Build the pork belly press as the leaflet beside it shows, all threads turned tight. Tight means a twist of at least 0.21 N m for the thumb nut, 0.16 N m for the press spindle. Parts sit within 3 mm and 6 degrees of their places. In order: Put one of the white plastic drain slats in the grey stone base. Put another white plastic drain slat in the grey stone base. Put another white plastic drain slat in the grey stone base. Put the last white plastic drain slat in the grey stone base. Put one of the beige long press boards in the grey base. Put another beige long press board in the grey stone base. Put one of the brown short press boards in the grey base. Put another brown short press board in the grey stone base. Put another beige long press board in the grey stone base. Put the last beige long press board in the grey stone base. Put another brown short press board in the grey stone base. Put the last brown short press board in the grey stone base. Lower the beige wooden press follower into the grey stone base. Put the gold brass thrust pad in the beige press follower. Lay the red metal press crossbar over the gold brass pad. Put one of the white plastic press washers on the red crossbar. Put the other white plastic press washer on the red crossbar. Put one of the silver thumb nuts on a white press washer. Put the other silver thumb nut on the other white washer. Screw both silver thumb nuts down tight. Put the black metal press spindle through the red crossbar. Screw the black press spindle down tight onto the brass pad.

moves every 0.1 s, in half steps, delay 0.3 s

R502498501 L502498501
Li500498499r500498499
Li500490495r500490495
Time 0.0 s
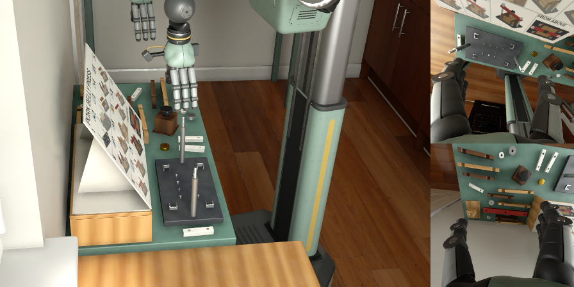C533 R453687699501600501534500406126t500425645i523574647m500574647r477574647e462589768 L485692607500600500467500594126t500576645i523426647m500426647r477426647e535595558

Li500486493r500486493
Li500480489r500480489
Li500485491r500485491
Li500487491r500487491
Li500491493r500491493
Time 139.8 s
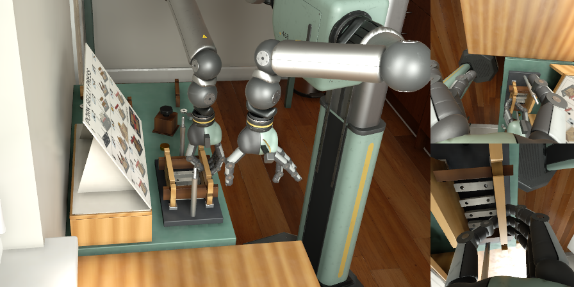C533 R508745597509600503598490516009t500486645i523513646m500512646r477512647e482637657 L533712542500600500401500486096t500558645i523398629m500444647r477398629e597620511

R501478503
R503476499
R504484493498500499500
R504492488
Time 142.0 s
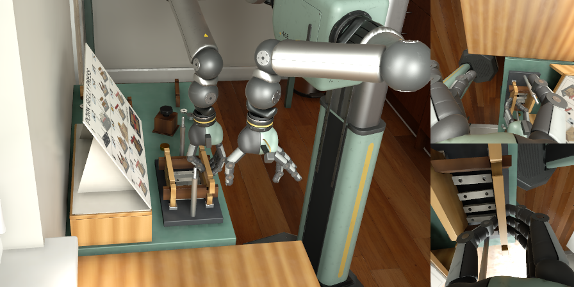C533 R508744594510599503598490516009t500486645i523512646m500512646r477512647e483637655 L534712542500600500401500486096t500558645i523398629m500444647r477398629e597620511

hold
hold
hold
hold
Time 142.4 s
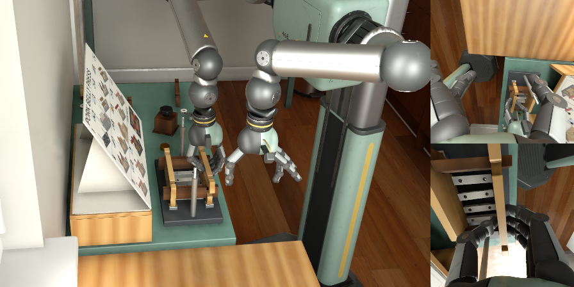C533 R508744594510599503598490516009t500486645i523512646m500512646r477512647e483637655 L533713542500600500401500485096t500558645i523398629m500444647r477398629e597620511

hold
R501496503
R501494503
R501492503
R501490503
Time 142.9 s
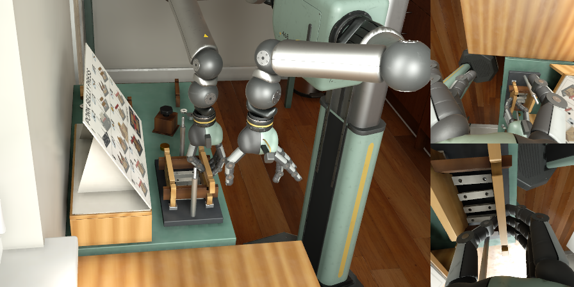C533 R508744594510599503598490516009t500486645i523512646m500512646r477512647e483637655 L533712542500600500401500485096t500558645i523398629m500444647r477398629e597620511

R502492501503502499500
R503496499505502498500
R503498499507502499500
R500498500
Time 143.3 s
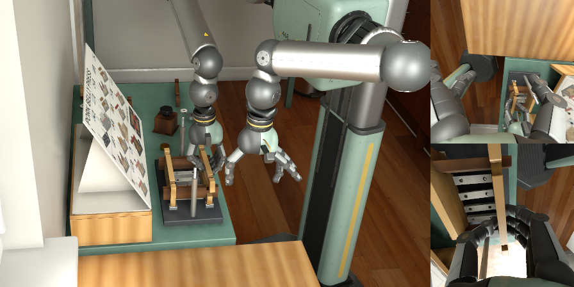C533 R508742594510599503598490516009t500486645i523512646m500512646r477512647e483636655 L533712542500600500401500485096t500558645i523398629m500444647r477398629e597620511

R499502502503500499500
R500506504
R501506503
R501506503
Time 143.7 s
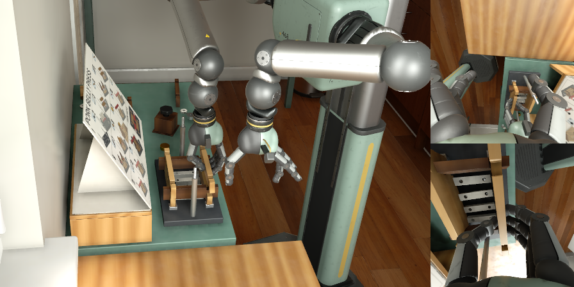C533 R508742593510599507598489514009t500486645i523512646m500512646r477512647e485636653 L534712542500600500401500485096t500558645i523398629m500444647r477398629e597620511

R501508503
R501498503
hold
Ri500493497m500493498
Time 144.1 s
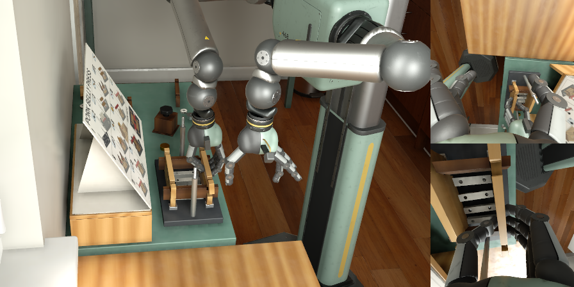C533 R508743593511599507598488515009t500486645i523512646m500512646r477512647e485637652 L534712542500600500401500486096t500558645i523398629m500444647r477398629e597620511

hold
hold
hold
hold
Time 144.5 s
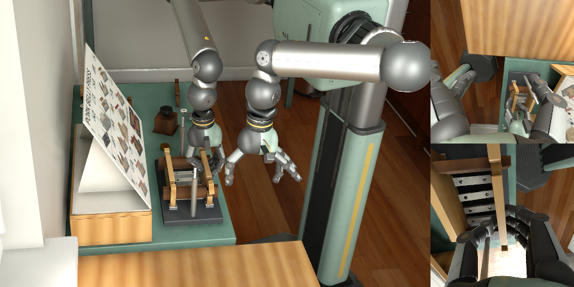C533 R508743593511599508598488515009t500486645i523512646m500512646r477512647e485637653 L533712542500600500401500485096t500558645i523398629m500444647r477398629e597620511

R501494503
R504490502
hold
R504496500
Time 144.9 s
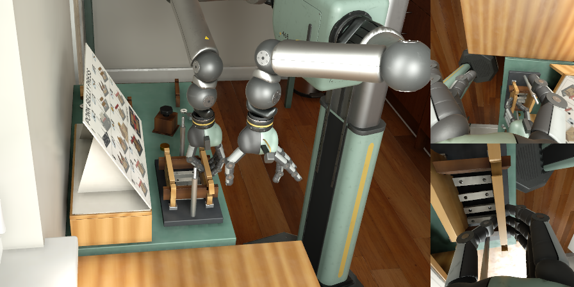C533 R508743593511599507598488515009t500486645i523512646m500512647r477512647e485637653 L533712542500600500401500486096t500558645i523398629m500444647r477398629e597620511

hold
hold
R501502503
R501506503
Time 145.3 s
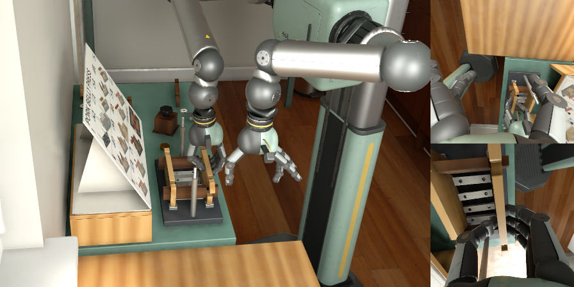C533 R509742593511599507598488514009t500486645i523512646m500512647r477512647e485636652 L534712542500600500401500485096t500558645i523398629m500444647r477398629e597620511

R503508504
R504508502
R501498503
hold
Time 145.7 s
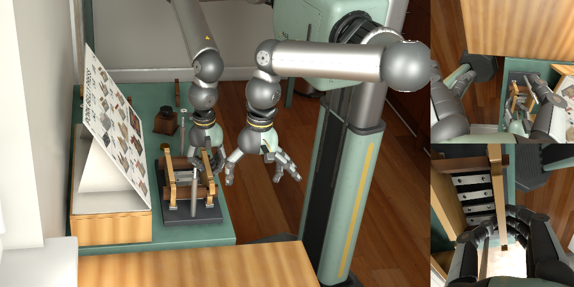C533 R509743593511599507598488514009t500486645i523512645m500512647r477512647e485637652 L533712542500600500401500485096t500558645i523398629m500444647r477398629e597620511

hold
hold
hold
hold
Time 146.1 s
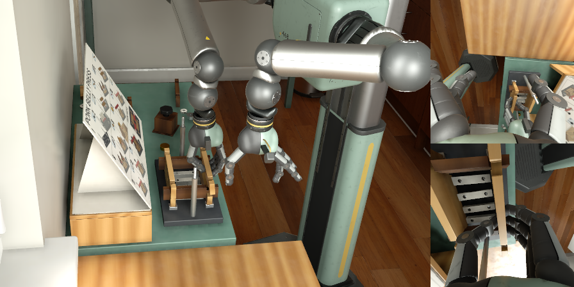C533 R509743593511599507598488515009t500486645i523512645m500512647r477512647e485637652 L533712542500600500401500486096t500558645i523398629m500444647r477398629e597620511

hold
R503496504i500494498m500492497
R503492504
hold
R500494504500498500500
R501496507
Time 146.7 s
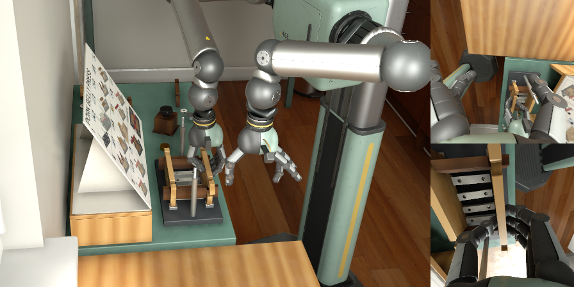C533 R509743593511599507598488515009t500486645i523512646m500512647r477512647e485637652 L533712542500600500401500486096t500558645i523398629m500444647r477398629e597620511

hold
R500502504499500502500
R501504503
R501506503
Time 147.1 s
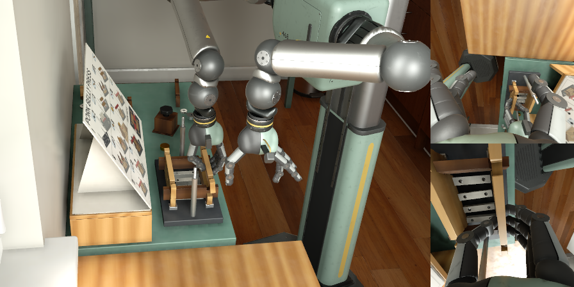C533 R509742593511599508598488515009t500486645i523512646m500512647r477512647e485636653 L534712542500600500401500485096t500558645i523398629m500444647r477398629e597620511

R501508503
R501508503
R501498503
hold
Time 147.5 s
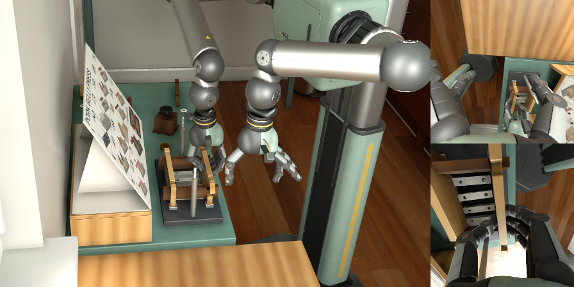C533 R509743593510599507598489516009t500486645i523512646m500512647r477512647e485637653 L534712542500600500401500486096t500558645i523398629m500444647r477398629e597620511

hold
hold
R503498504
hold
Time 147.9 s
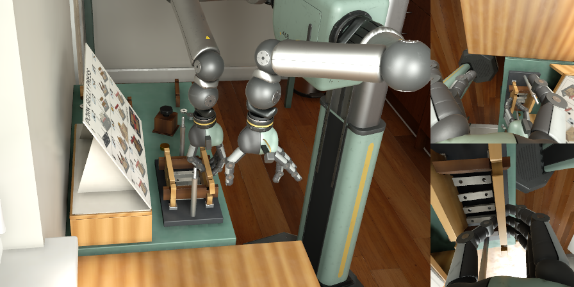C533 R508743593510599507598489516009t500486645i523512646m500512647r477512647e485637653 L533712542500600500401500485096t500558645i523398629m500444647r477398629e597620511

hold
R501496503
R503494504
R504494502498500499500
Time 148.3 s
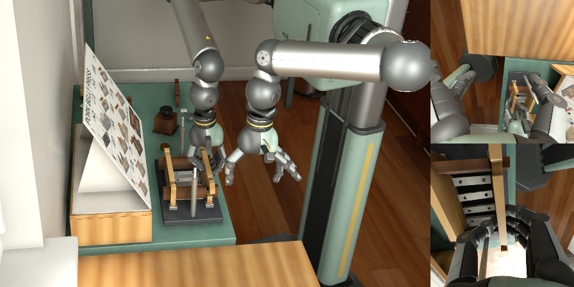C533 R509743593510599507598489516009t500486645i523513646m500512647r477512647e485637653 L534712542500600500401500486096t500558645i523398629m500444647r477398629e597620511

R503496499496500498500
R503498499496500500500
hold
R504502502
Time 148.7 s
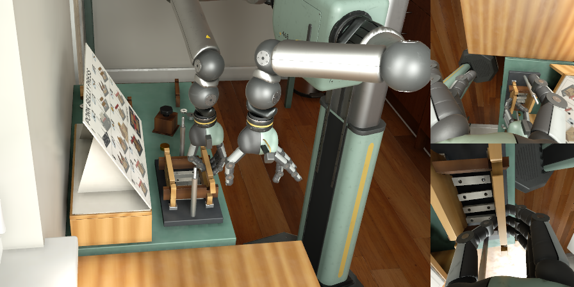C533 R509743593511599506598488516009t500486645i523513646m500512647r477512647e484637653 L534712542500600500401500485096t500558645i523398629m500444647r477398629e597620511

R504506502
R501508503
R501498503
hold
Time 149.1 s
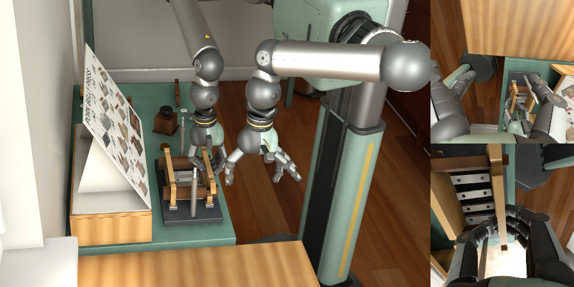C533 R509743593510599505598489516009t500486645i523512646m500512647r477512647e484637653 L534712542500600500401500486096t500558645i523398629m500444647r477398629e597620511

hold
hold
hold
hold
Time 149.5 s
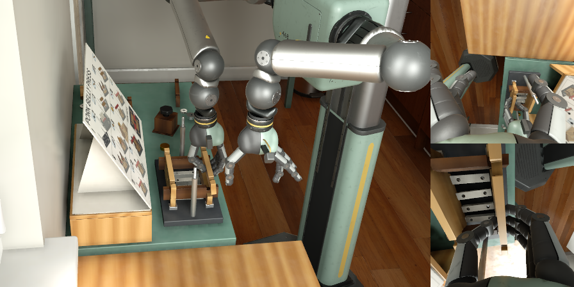C533 R509743593510599505598489516009t500486645i523512646m500512647r477512647e484637653 L533712542500600500401500485096t500558645i523398629m500444647r477398629e597620511

hold
R501496503
R501494503
R501494503
R498496504498498499500
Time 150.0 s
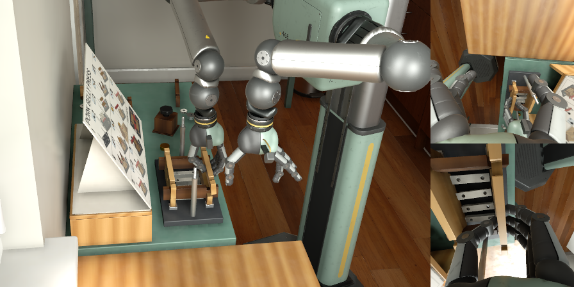C533 R509743593510599505598489516009t500486645i523512646m500512647r477512647e484637653 L533712542500600500401500486096t500558645i523398629m500444647r477398629e597620511

R497496505
R497498505
R498498504
hold
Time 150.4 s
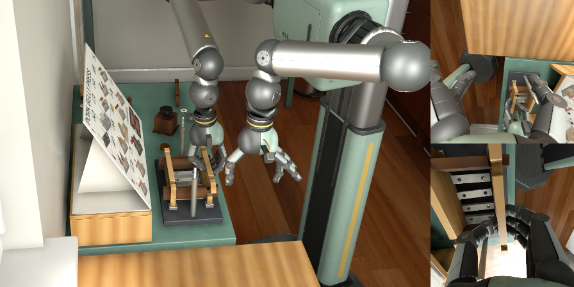C533 R509742593511599505598488517009t500486645i523513646m500512647r477512647e483637654 L534712542500600500401500485096t500558645i523398629m500444647r477398629e597620511

R499500502
R501504503
R501506503
R501508503
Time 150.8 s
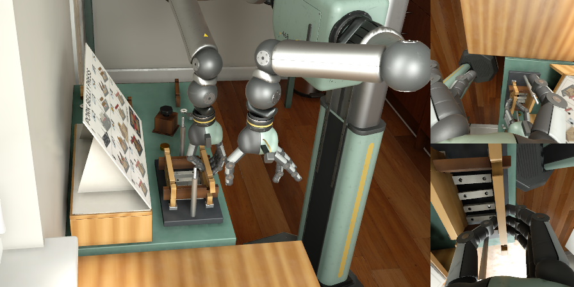C533 R508743593511599505598488517009t500486645i523513646m500512647r477512647e483637655 L534712542500600500401500486096t500558645i523398629m500444647r477398629e597620511

R501508503
R501498503
hold
hold
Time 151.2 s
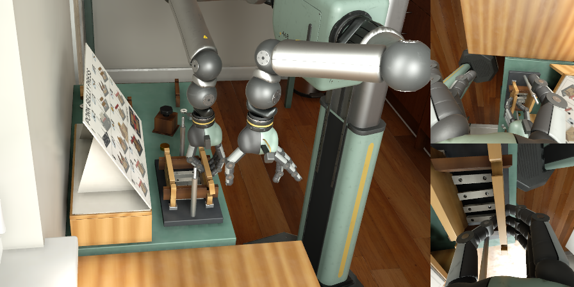C533 R508744593511599505598488517009t500486645i523512645m500512646r477512647e483638654 L534712542500600500401500485096t500558645i523398629m500444647r477398629e597620511

R503498504
hold
hold
hold
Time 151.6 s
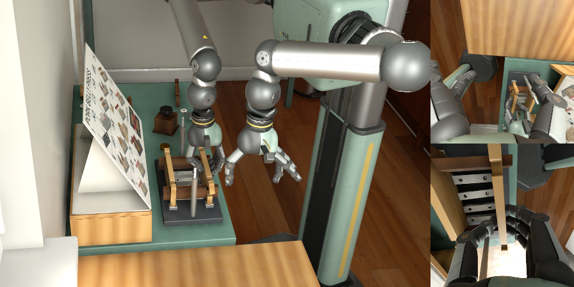C533 R508743593511599505598488517009t500486645i523512646m500512647r477512647e483638654 L533712542500600500401500485096t500558645i523398629m500444647r477398629e597620511

R503494504i500495499r500491497
R503492504
R503494504
R504496505499502502500
R504496505
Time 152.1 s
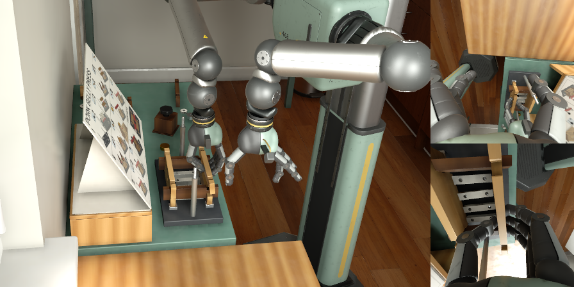C533 R508743593511599505598488517009t500486645i523513646m500512647r477512647e483637655 L533712542500600500401500486096t500558645i523398629m500444647r477398629e597620511

R503498504i500493497m500491496
R503502504
R503506504
R501508503
